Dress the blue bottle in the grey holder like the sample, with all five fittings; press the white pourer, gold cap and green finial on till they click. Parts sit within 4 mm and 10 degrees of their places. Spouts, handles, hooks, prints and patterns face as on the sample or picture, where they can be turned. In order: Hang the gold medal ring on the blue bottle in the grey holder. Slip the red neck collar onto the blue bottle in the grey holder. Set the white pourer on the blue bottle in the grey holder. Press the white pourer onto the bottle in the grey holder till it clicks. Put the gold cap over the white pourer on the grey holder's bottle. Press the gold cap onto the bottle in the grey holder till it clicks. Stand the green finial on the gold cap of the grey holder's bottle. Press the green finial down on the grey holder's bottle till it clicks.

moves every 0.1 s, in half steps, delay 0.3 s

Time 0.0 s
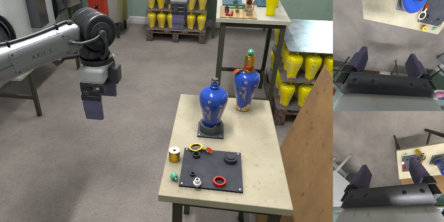C532 R466601413500600500515500599094e396568371 L514588522500600500485500401094e480554595

hold
B500500505
B500500518
B500500534
B500500550
B500500561
B500500568
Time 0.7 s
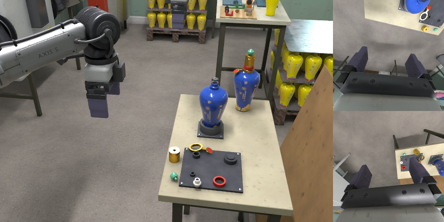C532 R469601415500600500512500599094e399568372 L514588527500600500489500401094e478554597

B500500569
B500500565
B500500555
B500500542
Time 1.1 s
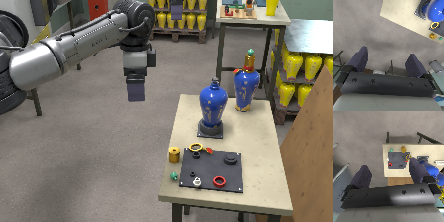C532 R487601435500600500493500600094e424568378 L511588552500600500507500400094e464554614

B500500526
hold
hold
hold
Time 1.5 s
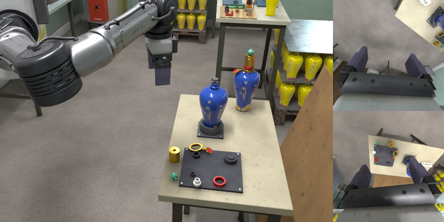C532 R498601453500600500478500598094e447568389 L504588573500600500522500402094e447554628

hold
hold
hold
hold
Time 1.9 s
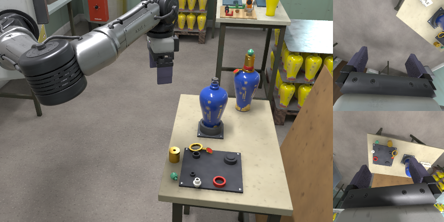C532 R499601454500600500478500598094e449568390 L504588573500600500522500403094e445554629

R504510501500506500469
R509524507500512500500
R518544511502520500500
R527558514502530498500
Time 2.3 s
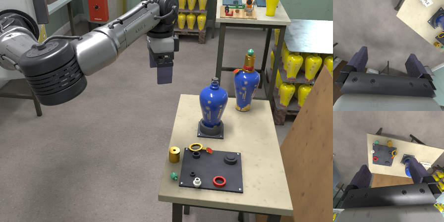C532 R499601454500600500478500598094e449568390 L504588574500600500522500403094e445554629

R529568517502536498500
R532572519502536498500
R531574517502536500500
R531572517502536498500e526514520
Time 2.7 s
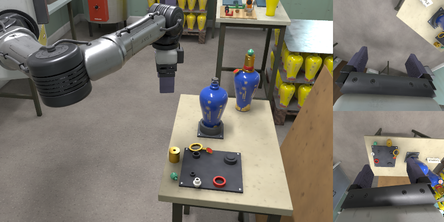C532 R503611456501600500496500600078e452570392 L504588574500600500522500403094e445554629

R531572517502536498500e523512518
R531572517502536498500
R531572517502538498500
R531572517502538498500
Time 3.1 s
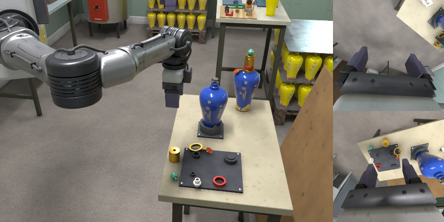C532 R510627460502600501523498597063e457574395 L504588574500600500522500403094e445554629

R531572517502536498500
R531572517504536497500
R531572517504536497500e530524534
R529572517502536500500
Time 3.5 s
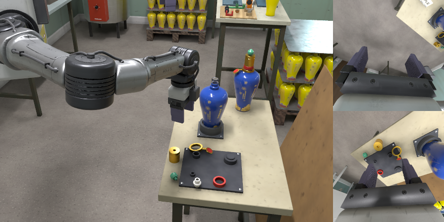C532 R517642464503600502549497587063e463578401 L504588574500600500522500403094e445554629

R527572516502536500500
R522572512502536498500
R515560508502530498500
R509546505502522498500
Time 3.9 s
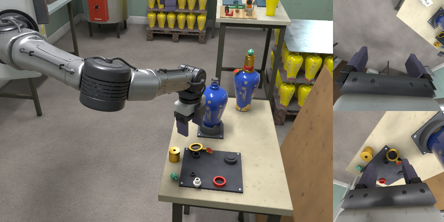C532 R523658468504600502570496571063e469584408 L504588574500600500522500403094e445554629

R506526501500514498500
R502512500
hold
hold
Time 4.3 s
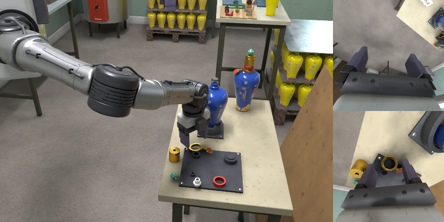C532 R526670469506600502583494555063e473591413 L504588574500600500522500403094e445554629

hold
R500506502502500498500
R501514504
R500524502502498498500
R500526502500498498476e506506509
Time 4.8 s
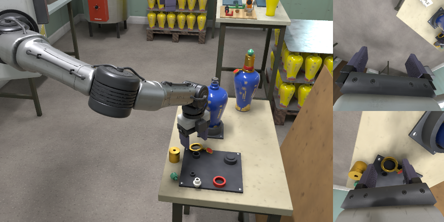C532 R526671469506600502584494555063e473592413 L504588574500600500522500403094e445554629

R500518500
R502506502
hold
hold
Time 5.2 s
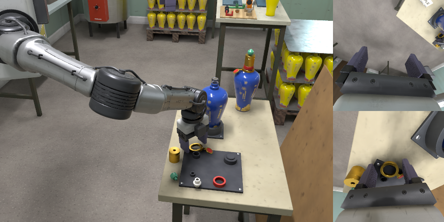C532 R526676470508600502583492555063e473593414 L504588574500600500522500403094e445554629

hold
hold
hold
R500500500500500500494
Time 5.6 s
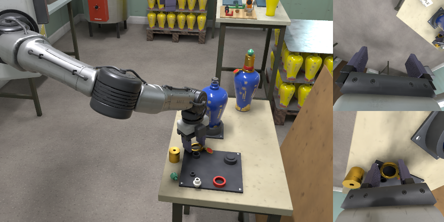C532 R527676470508600502583492555045e474593415 L504588574500600500522500403094e445554629

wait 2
R500488500
R498478498500498500500
hold
R500494498500498502500
hold
R500500502
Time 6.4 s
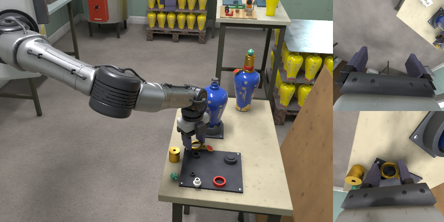C532 R526673470508600502583492556044e473592414 L504588574500600500522500403094e445554629

hold
hold
hold
R500482500498484500500
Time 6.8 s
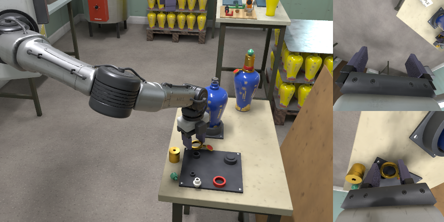C532 R526673470507600503582492556044e473592414 L504588574500600500522500403094e445554629

R500464500498468500500
R500456498498462500500
R498458498496462503500
R498458500496462503500
R500458502496462503500
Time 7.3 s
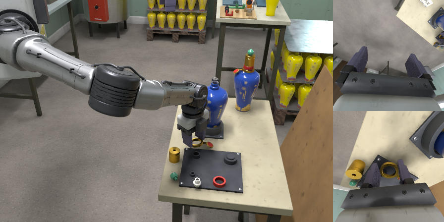C532 R526669470507600503575493565044e473590413 L504588574500600500522500403094e445554629

R500458500496462501500e499476496 Le500500500
R500458498496462501500e497474494
R500460498498462502500e497476494
R500458500498462502500
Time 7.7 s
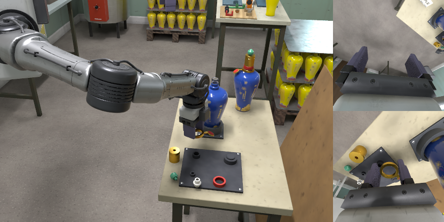C532 R526660470505600502554496584044e472587411 L504588574500600500522500403094e445554629

R500458500496462503500
R500458500496462503500
R500458500496462503500
R500458500496462501500
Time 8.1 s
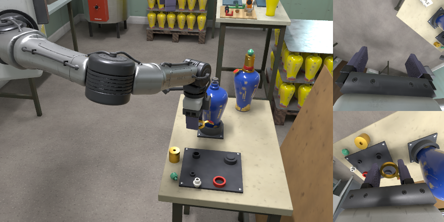C532 R526651469504600501528498596044e472582411 L504588574500600500522500403094e445554629

R500458500496462501500
R500458500498462502500
R500458500498462502500
R500458500496462503500
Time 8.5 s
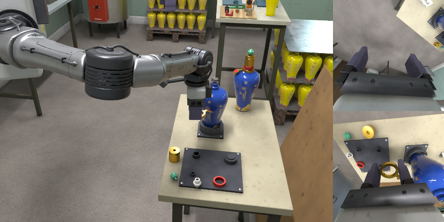C532 R526642469502600499500501600044e471578410 L504588574500600500522500403094e445554629

R500460500496462501500e501476504
R502460502498462500500
R502462502496462503500
R505466503496462503500
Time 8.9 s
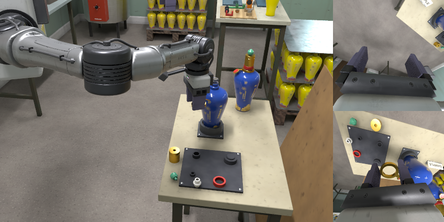C532 R526634469501600498472502596044e471575410 L504588574500600500522500403094e445554629

R505468507496462503500
R505470507498462500500
R508472509498462500500
R510474511496464503500
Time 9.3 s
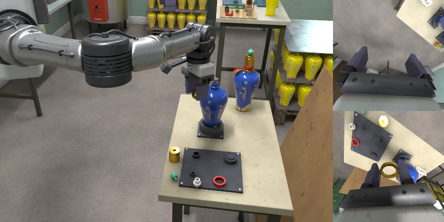C532 R526625470501600496446504584044e471571411 L504588574500600500522500403094e445554629

R510476512496464503500
R511480514496462501500
R513482516496462501500e509486519
R513484518498462502500e512486522
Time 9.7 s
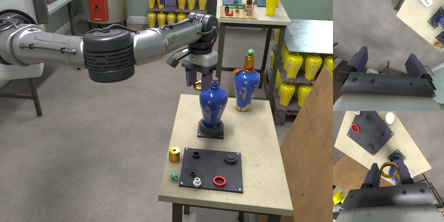C532 R528619472501600494425505566044e473569414 L504588574500600500522500403094e445554629

R515486518498462502500
R516490522498462500500
R518492523496462501500
R518494523496462501500
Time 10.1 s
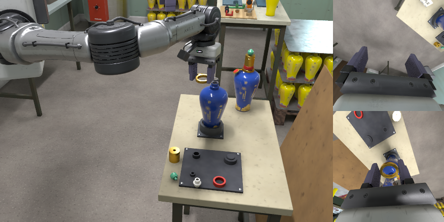C532 R530615475502600492409505542044e475567418 L504588574500600500522500403094e445554629

R520496525496462501500
R521498527498462502500
R523500529498462502500
R523504531498462500500e516498536
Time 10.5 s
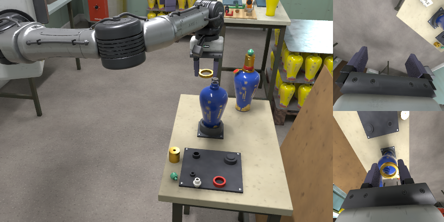C532 R534613480503599490401504515044e478566423 L504588574500600500522500403094e445554629

R524506533496462501500e514496538
R523506531496462501500
R523510529496462501500
R521514527498462500500
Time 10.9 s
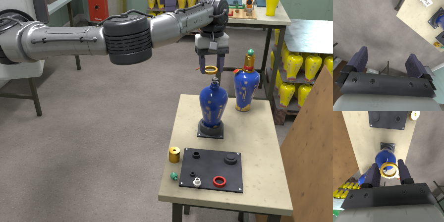C532 R539614486505599490401503486044e481566430 L504588574500600500522500403094e445554629

R516518524498462502500
R513522518498462502500
R510526512496464501500
R505526507496468501500
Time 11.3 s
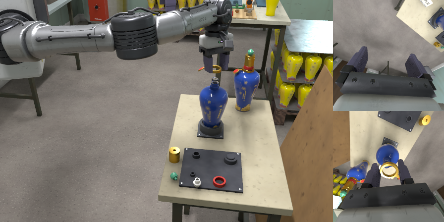C532 R544616492507599489409501459044e484568438 L504588574500600500522500403094e445554629

R502518502498480500500
R500510500
hold
hold
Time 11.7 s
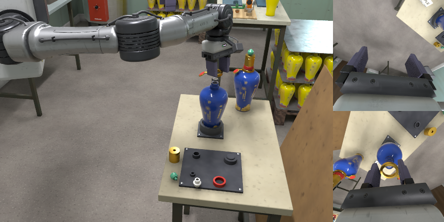C532 R546621495508599488423499436044e486571441 L504588574500600500522500403094e445554629

hold
R502506500502500502500
R502512498e500500500
R500518498
R498520500
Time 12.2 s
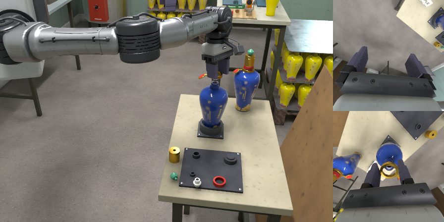C532 R546622495509599489425499434044e486571441 L504588574500600500522500403094e445554629

R500530500
R500536500
R500536500
R500532500
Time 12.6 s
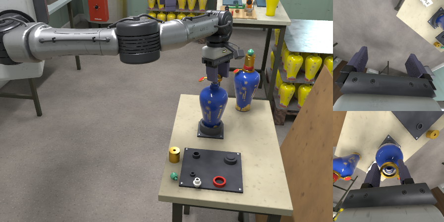C532 R546626495508599490425499434044e486572441 L504588574500600500522500403094e445554629

R500520500
hold
R500502500
hold
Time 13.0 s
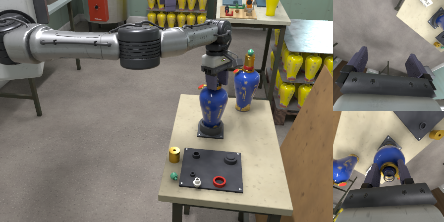C532 R546633495508599490425499434044e486576441 L504588574500600500522500403094e445554629

hold
R500502500500500500511
hold
hold
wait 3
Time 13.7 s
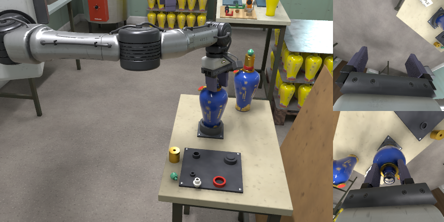C532 R546634495508599490425499434044e486577441 L504588574500600500522500403094e445554629

R500492500
R500482500
R500464500
R500444500500498500500
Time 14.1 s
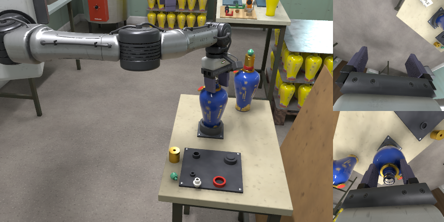C532 R546634495508599490425499434055e486577441 L504588574500600500522500403094e445554629

R499438482500494502500e491468483
R498452450501488504500e486474462
R497480419503484504500e477492437
R494508406503484504500e472504428
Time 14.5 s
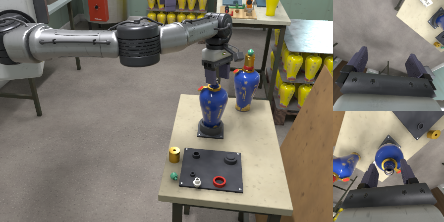C532 R546625495508599490426499433055e486574441 L504588574500600500522500403094e445554629

R495528399503484504500
R496536403503484504500
R496542403503484504500
R495548408503482504500
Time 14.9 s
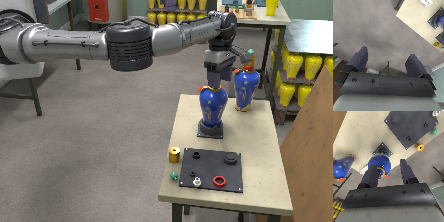C532 R545622478506599492434498425055e482571429 L504588574500600500522500403094e445554629

R495554410503482504500
R494560414503484504500e473524458
R495564420503484504500e476524465
R497570423502484502500e479526473
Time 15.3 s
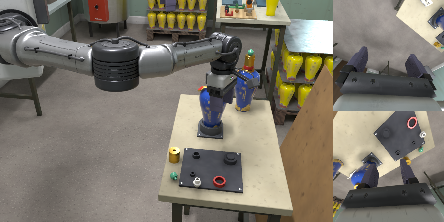C532 R544632457505600495444498417055e475576416 L504588574500600500522500403094e445554629

R496578430502484502500e482530479
R495582436503484504500
R497586444503484504500
R498588454502486502500
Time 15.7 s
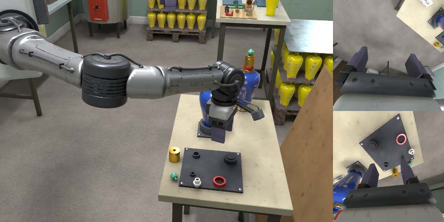C532 R543646440503600498454499411055e470582408 L504588574500600500522500403094e445554629

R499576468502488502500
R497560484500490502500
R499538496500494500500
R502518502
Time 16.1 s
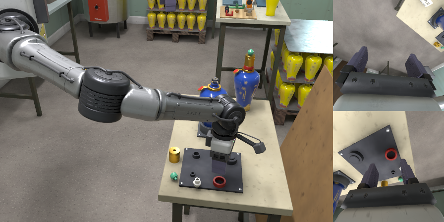C532 R543664429500600500465500406055e468590407 L504588574500600500522500403094e445553629

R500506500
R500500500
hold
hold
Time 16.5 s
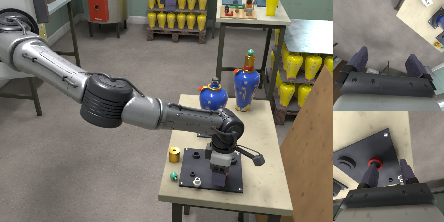C532 R542671428500600500468500405055e469595409 L504588574500600500522500403094e445553629

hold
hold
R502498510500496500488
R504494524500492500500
